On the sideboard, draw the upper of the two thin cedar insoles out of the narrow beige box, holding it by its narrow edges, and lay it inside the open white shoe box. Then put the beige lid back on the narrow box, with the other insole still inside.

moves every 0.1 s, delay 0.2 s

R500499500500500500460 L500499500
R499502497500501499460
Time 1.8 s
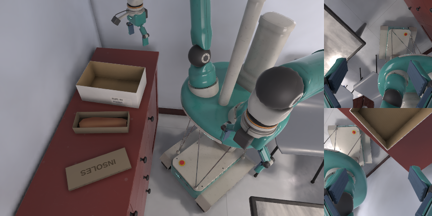C551 R474645464500600500438500578096e538592497 L549626316500600500438500578096e602594357

R498506493501502498460
R495514485502504496460
R491523476502507493500
R488530469503510491500 L500499500
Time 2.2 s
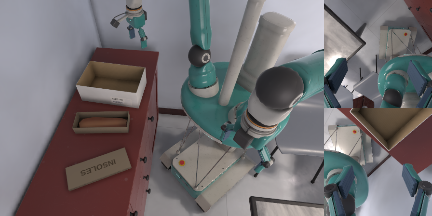C551 R473648461502600501439501580073e536592496 L549626316500600500438500578096e602594357

R486534466504511490500
R486536464503511490500
R487536463503512490500
R487535463503512490500
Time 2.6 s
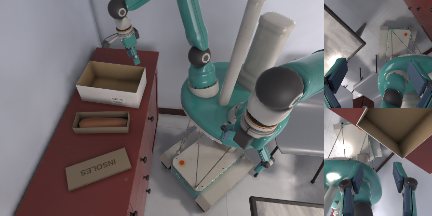C551 R468662448517598505452504588051e520592486 L549626316500600500438500578096e602594357

R487535463503511490500
R486536464503511490500
R486536464503512490500
R487535464503512490500
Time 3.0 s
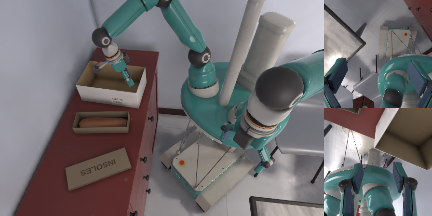C551 R462678431533594506469505595051e500600471 L549626316500600500438500578096e602594357

R487535464503511490500
R487534466503510491500
R488533469503510492500
R491526477502509493500
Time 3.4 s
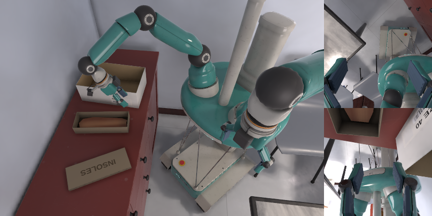C551 R456694415549587505486502599051e483615456 L549626316500600500438500578096e602594357

R495516486501506495500
R497507493500503498500
hold
hold
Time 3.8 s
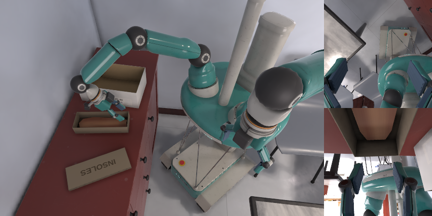C551 R453704406557582502497500600051e474631445 L549626316500600500438500578096e602594357

hold
hold
hold
R501497500
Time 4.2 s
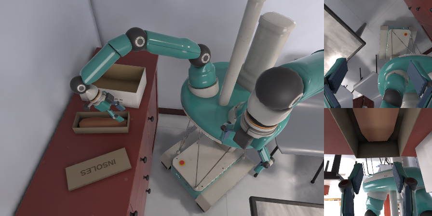C551 R453705406557582501498500600051e474632445 L549626316500600500438500578096e602594357

hold
hold
hold
R501505501
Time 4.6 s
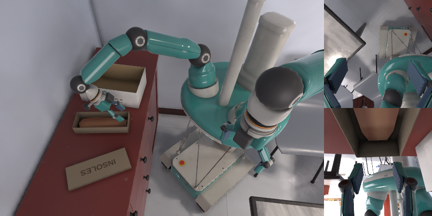C551 R453704405557582501498500600051e474632445 L549626316500600500438500578096e602594357

R502512501
R503516501
R503518501
R504518501
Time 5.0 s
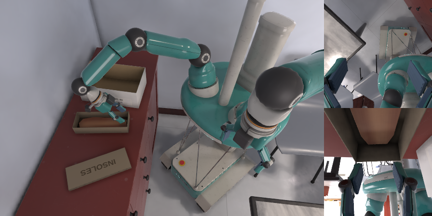C551 R453708406557582501498500600051e474633445 L549626316500600500438500578096e602594357

R503516501
R502514501
R502512500
R501510500
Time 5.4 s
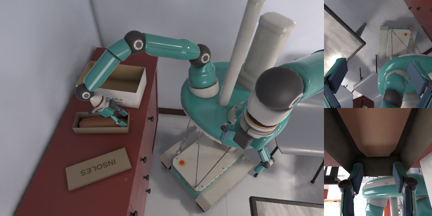C551 R455715406557582501498500600051e472635445 L549626316500600500438500578096e602594357

R501508500500500501500
R501504500500500508500
R500501500500500516500
R501499501499500520500
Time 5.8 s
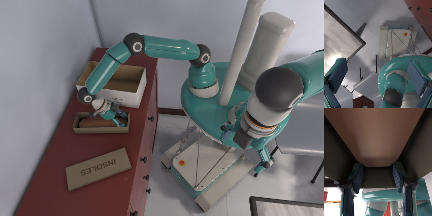C551 R455721406556583501498500600051e472638444 L549626316500600500438500578096e602594357

R501499501499500520500
R501499500500500519500
R500500500500500519500
R501501500500500520500
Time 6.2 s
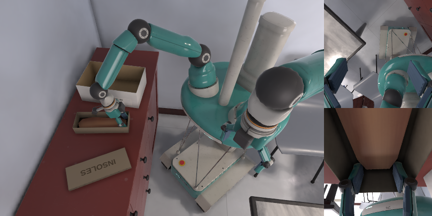C551 R455721406530595501498500600051e478625448 L549626316500600500438500578096e602594357

R501501500500500519500
R501500500500500511500
hold
hold
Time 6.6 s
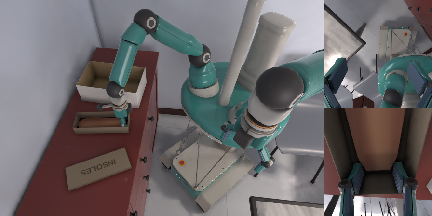C551 R456722406503600500498500600051e484616449 L549626316500600500438500578096e602594357

R500499500499500500490
R500499500499500500490
R500499500500500500479
hold
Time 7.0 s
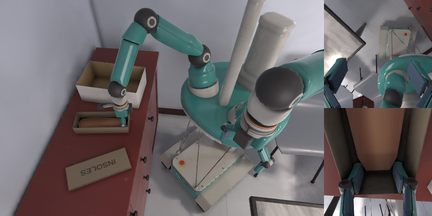C551 R456722406502600500498500600049e485615450 L549626316500600500438500578096e602594357

hold
R500500501
hold
hold
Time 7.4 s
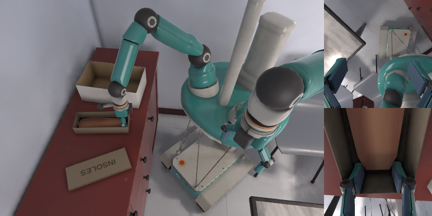C551 R456722406501600500498500600048e485615450 L549626316500600500438500578096e602594357

R495500500500501500510
R488500499500503500504
R478501498500504500500
R468500498500506500500
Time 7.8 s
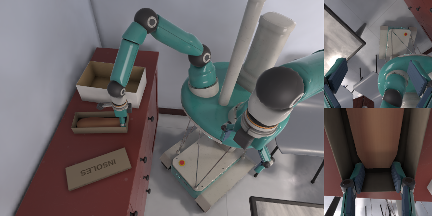C551 R454722406501600500499500600046e485615450 L549626316500600500438500578096e602594357

R463499497500507501500
R463500497500507501500
R471499498500505501500
R479500500
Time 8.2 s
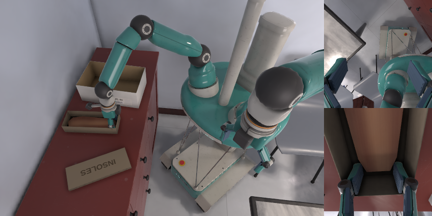C551 R440722404501600500508500600052e480621448 L549626316500600500438500578096e602594357

R485499501
R489499501
R494499501
hold
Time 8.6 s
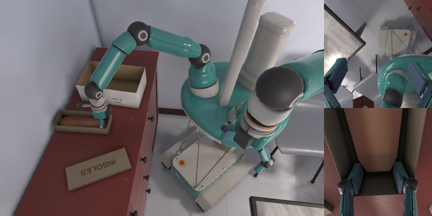C551 R431722404500600500511500599052e477627446 L549626316500600500438500578096e602594357

hold
hold
R498499500
R496499501
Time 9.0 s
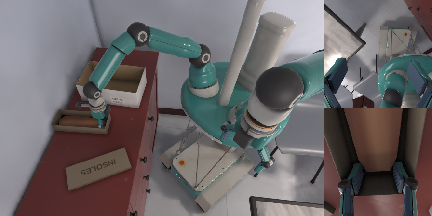C551 R430722404500600500511500599052e476627446 L549626316500600500438500578096e602594357

R495499501
R494499501
R494499501
R500499500
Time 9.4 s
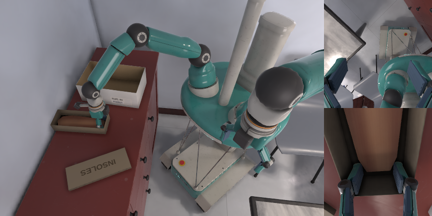C551 R429722404500600500511500599052e476628446 L549626316500600500438500578096e602594357

R501499501
hold
hold
hold
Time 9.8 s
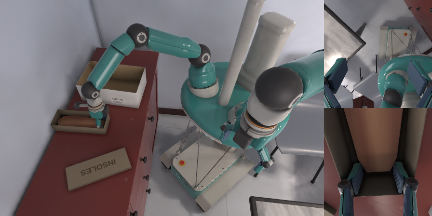C551 R429722404500600500511500599052e476629446 L549626316500600500438500578096e602594357

hold
R499498500
R498495501
R497490501
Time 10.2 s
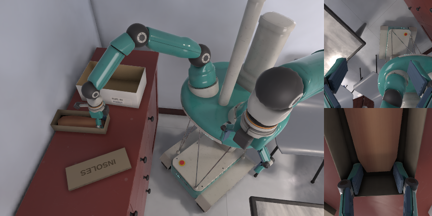C551 R429722404500600500511500599052e476628446 L549626316500600500438500578096e602594357

R497484501
R496480501
R496478501
R496480501
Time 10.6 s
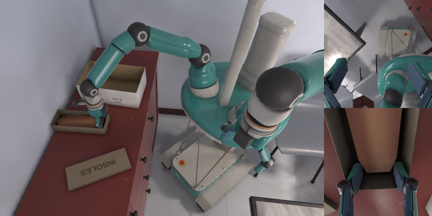C551 R428718404501600500511500599053e476627446 L549626316500600500438500578096e602594357

R496484501
R497490500
hold
hold
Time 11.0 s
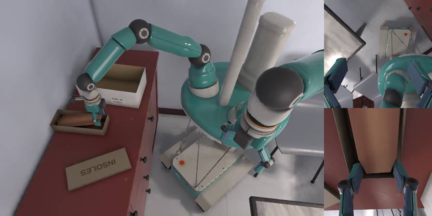C551 R427711405500600500511500599053e478625447 L549626316500600500438500578096e602594357

hold
R496499501500501501500
R491499502500503501500
R486499503500508501500
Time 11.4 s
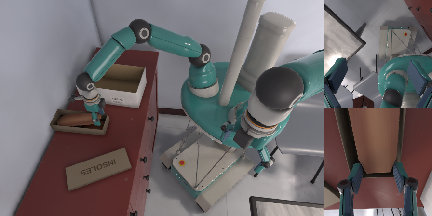C551 R427710404500600500511500599053e478625447 L549626316500600500438500578096e602594357

R485499503500514501500
R486500503500508502500
R487501503500493502500
R488501503500481502500
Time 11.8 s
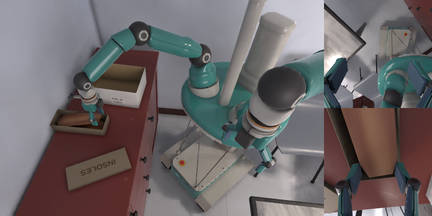C551 R425710404502600500524499597057e477627446 L550626316500600500438500578096e602594357

R488501502499477503500
R489501500499487503500
R490499501500505502500
R489499501500517502500
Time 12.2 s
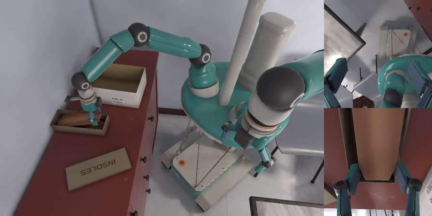C551 R423710405502600500500500600060e476628446 L549626316500600500438500578096e602594357

R489501502500522502500
R489501504
R490500505501497502500
R489500505501489502500
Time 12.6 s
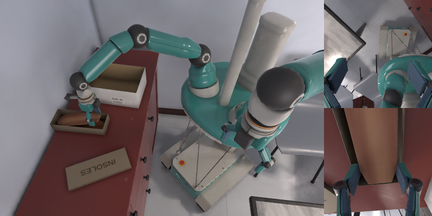C551 R422710404502600499521500598061e475629446 L550626315500600500438500578096e602594357

hold
R491501502500498503500
hold
hold
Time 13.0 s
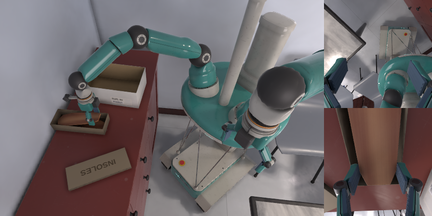C551 R421710405502600500512500599060e475630445 L550626316500600500438500578096e602594357

R496502501
R500504501
R503508501
R507511500500499500500
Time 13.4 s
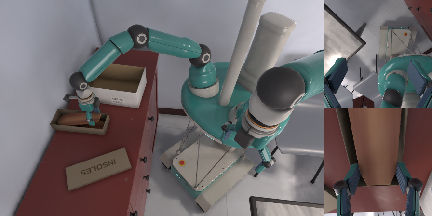C551 R421710405501600500512500599060e475630446 L549626316500600500438500578096e602594357

R517508500500498500500
R529505500499497499500
R539505501499495499500
R544505501499494499500
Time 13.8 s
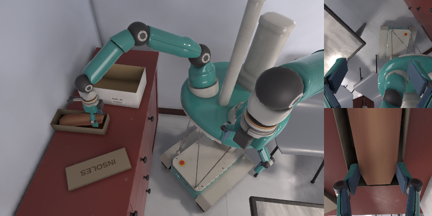C551 R426713405499600501509499600060e477627446 L549626316500600500438500578096e602594357

R545505501499495499500
R541505501499495498500
R531505501499496498500
R520505501
